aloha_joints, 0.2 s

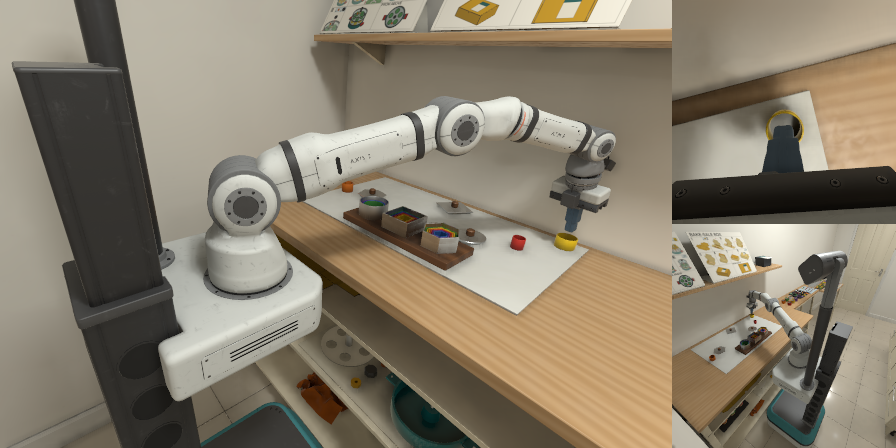R joints 23 68 34 4 64 -15, 808 -305 67, 24 -4 -97, -16 -99 0, 0. Torso joints 502. Base. Camera -187 -531 433, 59 68 -43, 77 -64 4
[0.403, 1.192, 0.591, 0.065, 1.125, -0.268, 0.00, 0.502, 0.000, 0.000, 0.000]

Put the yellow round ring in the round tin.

[0.403, 1.192, 0.601, 0.065, 1.110, -0.268, 0.00, 0.502, 0.000, 0.000, 0.000]
